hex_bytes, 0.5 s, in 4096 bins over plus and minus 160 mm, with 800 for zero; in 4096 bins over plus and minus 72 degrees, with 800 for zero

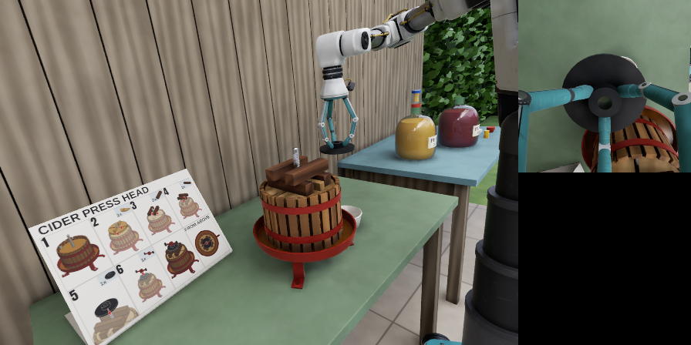R 224 221 897, 0 100 0, 5 0 -100, 33, tips 0 -22 198, 19 12 199, -20 12 199. Base. Camera 493, -4 30 95, 99 14 0

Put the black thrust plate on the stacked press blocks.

453B9E4C48037FD79FE5B80080080080D7FE80081080B7F9800800800
